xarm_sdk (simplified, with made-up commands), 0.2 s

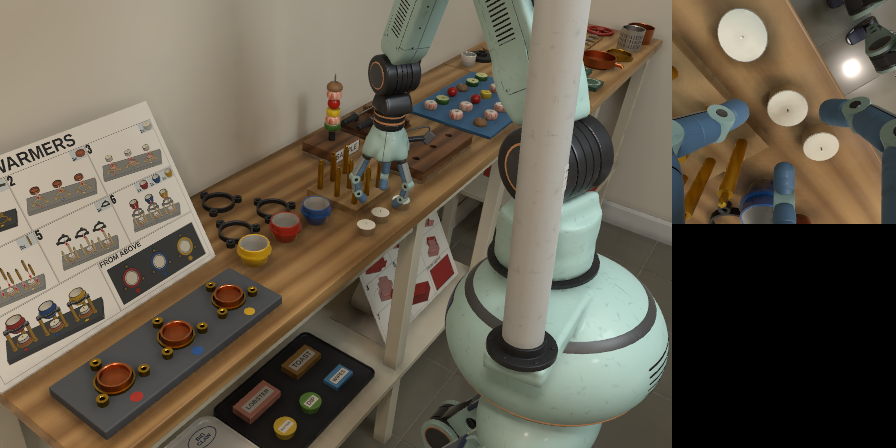R 321 -126 60, 0 1 -100, -41 91 1, 58, tips 0 -37 147, 32 18 146, -32 19 146. Base. Camera -229 873 737, 45 -70 -55, -81 -58 6
arm.set_servo_cartesian([320.5, -126.2, 60.0, 179.6, 0.0, -155.5])
arm.set_gripper_position(350)
arm.move_thumb(0.0, -37.1, 146.6)
arm.move_index(32.2, 18.5, 146.3)
arm.move_middle(-32.4, 18.9, 146.4)
base.move(0.0, 0.0, 0.0)

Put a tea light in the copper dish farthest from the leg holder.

arm.set_servo_cartesian([316.7, -125.1, 40.0, 179.6, 0.0, -160.5])
arm.set_gripper_position(309)
arm.move_thumb(0.0, -33.1, 145.6)
arm.move_index(27.2, 15.5, 145.3)
arm.move_middle(-28.4, 15.9, 145.4)
base.move(0.1, 0.1, 0.0)
